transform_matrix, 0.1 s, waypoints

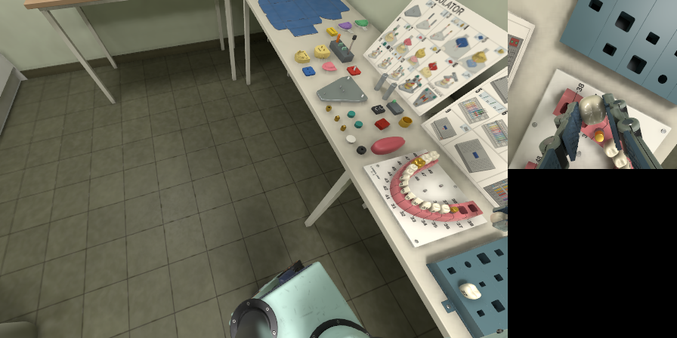R 555 17 120, 0 -1 -100, -86 -51 0, 30. Base. Camera -48 192 614, 24 43 -87, 87 -49 0
matrix: 0.506 -0.863 0.004 0.555 -0.863 -0.506 -0.005 0.017 0.007 -0.001 -1.000 0.120; gripper: 0.030
base: 0.000 0.000 0.000

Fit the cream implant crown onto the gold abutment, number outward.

matrix: 0.871 -0.491 0.004 0.527 -0.491 -0.871 -0.005 0.078 0.006 0.003 -1.000 0.102; gripper: 0.023
